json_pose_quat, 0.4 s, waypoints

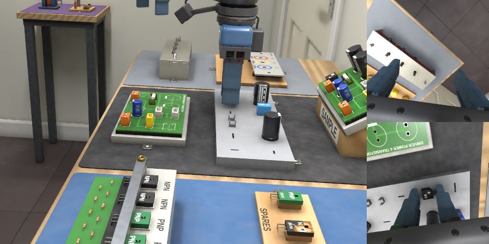R 564 -216 31, 0 0 -100, 50 87 0, 30. L 562 119 129, 0 0 -100, 0 100 0, 94. Base. Camera 120 -878 298, 44 82 -38, 89 -46 4
{"right": {"position": [0.564, -0.216, 0.031], "rotation": [0.001, 0.260, 0.966, -0.001], "gripper": 0.030}, "left": {"position": [0.562, 0.119, 0.129], "rotation": [0.000, 0.000, -1.000, 0.000], "gripper": 0.094}, "base": [0.000, 0.000, 0.000]}

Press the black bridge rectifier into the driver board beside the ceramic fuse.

{"right": {"position": [0.564, -0.216, 0.027], "gripper": 0.000}}
